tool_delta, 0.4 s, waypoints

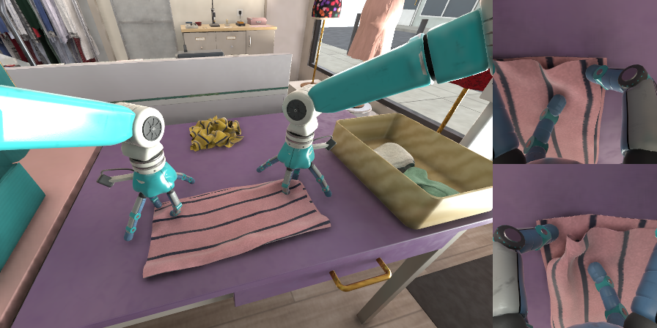R 117 383 408, 0 100 -1, -49 -1 -87, 44, tips 0 -29 123, 93 0 111, 0 29 123, -93 0 111. L -187 383 326, 0 100 1, -87 0 50, 32, tips 0 23 123, 94 0 111, 0 -22 123, -93 0 111. Base. Head -15 38. Camera 1197, 0 62 79, 100 0 0

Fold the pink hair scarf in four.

R500494500500500500501t500500500i504500497m500501500r497500497 L500504500500500500499t500499500i502500498m500499500r498500498 B500500500
